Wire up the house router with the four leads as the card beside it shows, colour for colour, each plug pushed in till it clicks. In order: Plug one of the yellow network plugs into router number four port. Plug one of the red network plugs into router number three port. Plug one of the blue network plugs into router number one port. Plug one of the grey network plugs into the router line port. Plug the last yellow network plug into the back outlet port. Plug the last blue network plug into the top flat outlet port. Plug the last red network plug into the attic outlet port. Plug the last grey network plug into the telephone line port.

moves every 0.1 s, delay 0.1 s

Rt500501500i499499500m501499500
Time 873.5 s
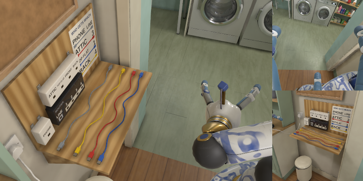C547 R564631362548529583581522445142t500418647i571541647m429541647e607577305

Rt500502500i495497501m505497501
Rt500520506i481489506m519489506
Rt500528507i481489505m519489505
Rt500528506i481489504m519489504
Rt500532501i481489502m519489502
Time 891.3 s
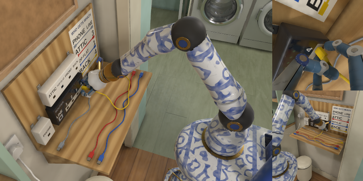C547 R438692434429566525562575478032t500529602i518511644m481510645e533593389

Ri500500502
hold
hold
R501498500
R503495499
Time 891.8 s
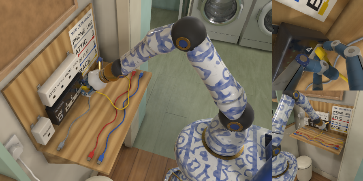C547 R438692434429566525562575478032t500529602i518511647m481511646e533593389

R505490498
R507486496500499500500
R509484492500496500500
R510485486500492500500
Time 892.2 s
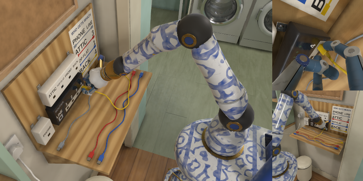C547 R440687432428565524562576480031t500529602i518511647m482511646e539589389

R511488476500486500500
R511491468500481501500
R510494465500477501500
R509496464500475501500
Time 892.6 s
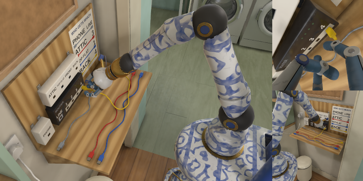C547 R445682418424564503564576498031t500529602i518511647m482511646e549586394

R508498465500474500500
R508499466499473500500
R507500469499474500500
R507501471499474500500
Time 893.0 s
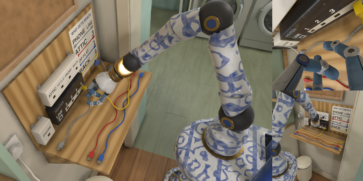C547 R448681405426564479561577519031t500529602i518511647m482511646e552586397

R506501471499473499500
R506501470499473499500
R507502470499473500500
R507503470499473500500
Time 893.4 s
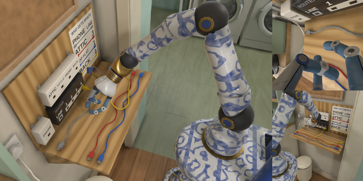C547 R451681392439564453551577540031t500529602i518511647m482511646e548588400

R507507469498474500500
R507510468497474501500
R507514466496474502500
R507517466496475502500
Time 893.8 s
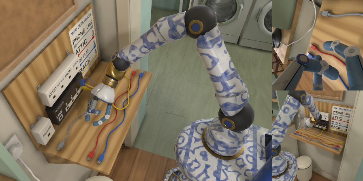C547 R454685378460562432532579553031t500529602i518511647m482511646e541594404

R506519468496479501500
R505520471497482501500
R503519479498488501500
R501517487499494501500
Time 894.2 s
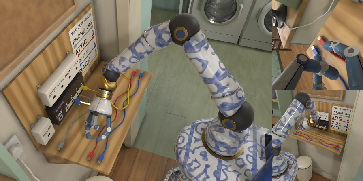C547 R457693366477558422516582556031t500529603i518511647m482511646e532602406

R500512493
R499508496
hold
hold
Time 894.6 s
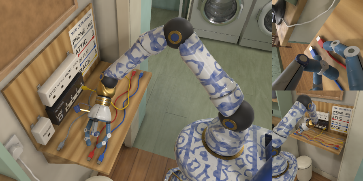C547 R457697364478557421515582556031t500529602i518511647m482511646e530604407

hold
hold
R500501497501501500500
R499503494502503500500
R498506491503505499500
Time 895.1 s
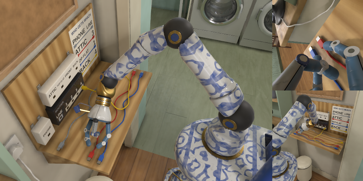C547 R456698362477559422516581556031t500529602i518511647m482511646e530604406

R498508490503505499500
R498509491503504500500
R499508493
R500506496
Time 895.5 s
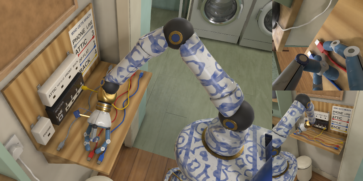C547 R455701359473561426520579558031t500529602i518511647m482511646e529603405

R499503499
R499501500
Rm500500501
hold
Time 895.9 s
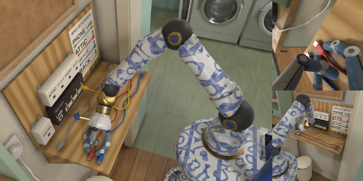C547 R455702358473561426520579558031t500529602i518511647m482511646e529604405

hold
Ri492495500m508495500
Ri484491491m516490491
Ri484491491m516491491
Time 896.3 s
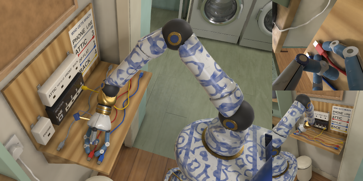C547 R455702358473561426520579558022t500529602i513505645m487505645e529604405

Ri483492490m517492490
Ri482496490m518496490
Ri481498490m520499490
Ri481499490
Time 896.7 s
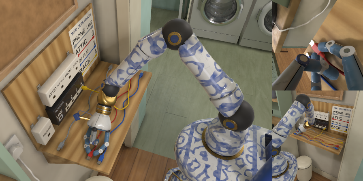C547 R455702358473561426520579558020t500529603i512502644m487502644e529604405

Rt500499499
Rt500499498
hold
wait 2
R501497500
